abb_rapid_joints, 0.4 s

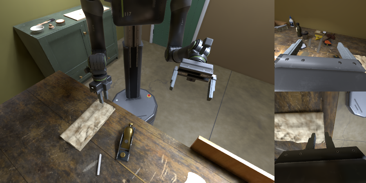R joints 5 3 117 1 -110 132, 432 -246 51, 20 -2 -98, -75 64 -16, 28. L joints 23 -5 107 28 -56 -25, 649 64 290, 84 -52 -18, -53 -85 0, 110. Torso joints 831. Camera 912 -171 618, -66 14 -74, 19 98 2
T_ROB_R: MoveAbsJ [4.6,2.7,116.6,1.2,-109.6,131.9], vmax, fine, tool0;
T_ROB_R: g_MoveTo 27.6;
T_ROB_L: MoveAbsJ [23.4,-5.4,107.2,28.1,-55.8,-25.1], vmax, fine, tool0;
T_ROB_L: g_MoveTo 110.0;
Set_torso [831.4];

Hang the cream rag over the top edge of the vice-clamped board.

T_ROB_R: MoveAbsJ [7.2,1.4,108.5,-2.1,-111.2,130.8], vmax, fine, tool0;
